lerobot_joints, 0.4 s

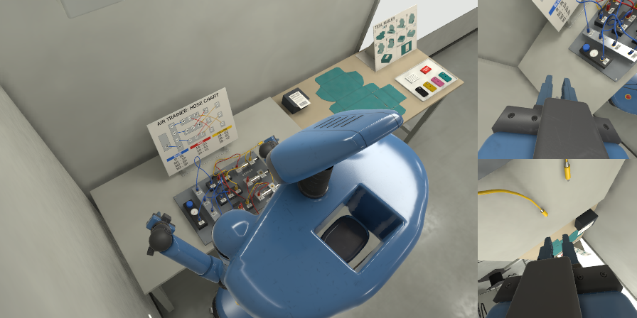R joints 10 -6 107 -42 -77 -81, 445 -425 129, 25 -70 -67, 88 -12 45, 22. L joints 32 -3 142 38 -109 -83, 432 283 306, 60 -31 -74, -79 -37 -49, 22. Torso joints 756. Base. Camera -129 447 1586, 37 -38 -85, -68 -74 4
{"right_j1.pos": 9.8, "right_j2.pos": -6.5, "right_j3.pos": 107.4, "right_j4.pos": -41.6, "right_j5.pos": -76.9, "right_j6.pos": -80.9, "right_grip.pos": 23, "left_j1.pos": 32.1, "left_j2.pos": -2.7, "left_j3.pos": 141.6, "left_j4.pos": 37.9, "left_j5.pos": -109.0, "left_j6.pos": -83.0, "left_grip.pos": 23, "t1.pos": 755.8, "forward.pos": 0.0, "left.pos": 0.0, "turn_left.pos": 0.0}

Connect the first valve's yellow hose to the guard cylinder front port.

{"right_j1.pos": 15.9, "right_j2.pos": 3.6, "right_j3.pos": 89.4, "right_j4.pos": -41.8, "right_j5.pos": -77.7, "right_j6.pos": -102.5, "right_grip.pos": 35, "left_j1.pos": 32.2, "left_j2.pos": -2.7, "left_j3.pos": 141.6, "left_j4.pos": 37.9, "left_j5.pos": -109.0, "left_j6.pos": -83.0, "left_grip.pos": 23, "t1.pos": 755.8, "forward.pos": 0.0, "left.pos": 0.0, "turn_left.pos": 0.0}
